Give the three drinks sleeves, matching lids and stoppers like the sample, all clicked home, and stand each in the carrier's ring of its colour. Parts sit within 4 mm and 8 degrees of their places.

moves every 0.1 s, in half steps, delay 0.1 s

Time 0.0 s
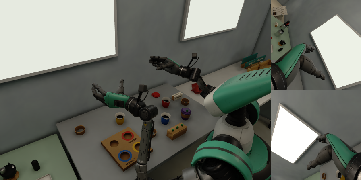C532 R531603485403492476477492597096t515488623i521606624m504606625r487607622l472604602e630668511 L476598420467488594594496533096t515512623i521394624m504394625r487393622l472396602e516683350

hold
R503492499e483516490 L503492499e508502520
R503476497e455534467 L505476498e522498552
R503456497501500503500e437534444 L505456498502500501500e536486572
R503446497e435522432 L503446499e541470576
R503444499e436510428 L503444499e542462572
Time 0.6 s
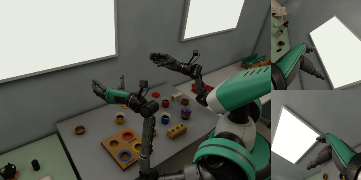C532 R531597485403491476477491597096t515488623i521606624m504606625r487607622l472604602e622673505 L476592419467487594594496533096t515512623i521394624m504394625r487393622l472396602e520681359

R500452500e443502429 L500452500e541460563
R497460501e452498428 L497462503e544464556
R495474502e464502423 L495476502498500499500e548472549
R495490502498500499500e468510429 L497490503e544484543
R497500501e479510457 Le526496528
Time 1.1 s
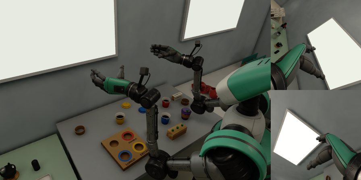C532 R531586485403492476477492597096t515488623i521606624m504606625r487607622l472604602e608674486 L476581419467488594595496532096t515512623i521394624m504394625r487393622l472396602e531672375

Re488506485
hold
hold
hold
Rr500499500 L501498498
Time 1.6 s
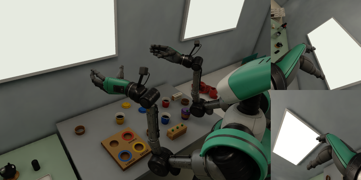C532 R531587485403492476477492597096t515488623i521606624m504606625r487607622l472604602e605675481 L476582420467488594594496533096t515512623i521394624m504394625r487393622l472396602e534671379

Ri501500500m501500500r500480501l501492504
Ri502500500m502500500r501448487l503463506
Ri502500500r502438457l507439486
Rr502459447l506447460
Rr502486461l505474456
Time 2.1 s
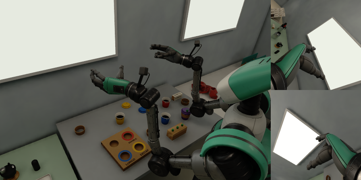C532 R531587485403492476477492597096t515488623i523605624m506606625r489545594l476551600e606675481 L476582420467488594594496533096t515512623i521394624m504394625r487393622l472396602e534671379

Rr501499487
Rr500500498
Rr500500498
R500502500503500499500l500500498
R497506501506500496500
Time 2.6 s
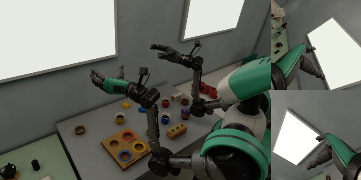C532 R531587485403492476477492597096t515488623i523606624m506606625r490540568l479539563e605675481 L476582420467488594594496533096t515512623i521394624m504394625r487393622l472396602e534671379

R496514501512500491500r500500498l500500498e508502503
R493524502520500486500r500500499l500500498e513506505
R490534503528498482500e521508507
R487542506533498478500e526508511
R487548506538496476500e531508513
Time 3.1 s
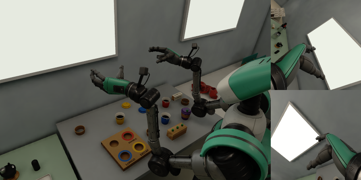C532 R529594485403507475474479594096t515488623i523606624m506606625r490540566l479539560e609676482 L476582420467488594594496533096t515512623i521394624m504394625r487393622l472396602e534671379

R488558509544494471500e538508513
R492566512549494469500e543510515
R495574515554492466500e547508517
R498582518557488465500e551508518
R503588522560486462500e558506516
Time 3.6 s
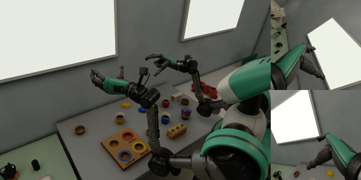C532 R527612489412543481459450577096t515488623i523606624m506606625r490540566l479539560e619679486 L476582420467488594594496533096t515512623i521394624m504394625r487393622l472396602e534671379

R511594529560484462500e563506514
R522598540561482460500e570504512
R539608552557482459500e581504510
R561612568553482457500e594504506
R584614581543486458500e605502497
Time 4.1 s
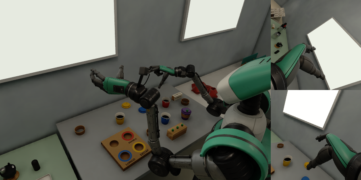C532 R534639500436576502430440538096t515488623i523606624m506606625r490540566l479539560e636680489 L476582420467488594594496533096t515512623i521394624m504394625r487393622l472396602e534671379

R601604585531492460500e605498491 L502498501
R612586580520496462500e601490485
R617568571514498467500e595484485
R616552561513498471500e591476484
R610542550513496471500e582472485
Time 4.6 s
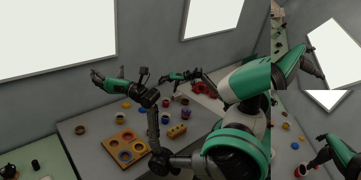C532 R563663520463591517411460521096t515488623i523606624m506606625r490540566l479539560e663679485 L476582420467488594594496533096t515512623i521394624m504394625r487393622l472396602e534671379

R602528541513494471500e572466488
R595518532514494473500e565462489
R584510526513492477500e558462491
R572502519512490479500e551462495
R559496515510490483500e541462498
